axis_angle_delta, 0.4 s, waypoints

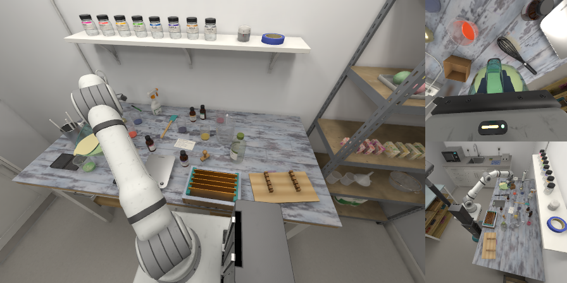R 536 -511 195, 12 11 -99, -76 65 -2, 23. Base. Head -84 47. Camera -66 69 757, 7 -68 -73, -99 -11 0

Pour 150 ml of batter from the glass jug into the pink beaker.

position: -0.1 0.2 0.5; rotation: 0.74 -0.67 -0.02 2.7; gripper: 0.0
base: 0.0 0.0 0.1
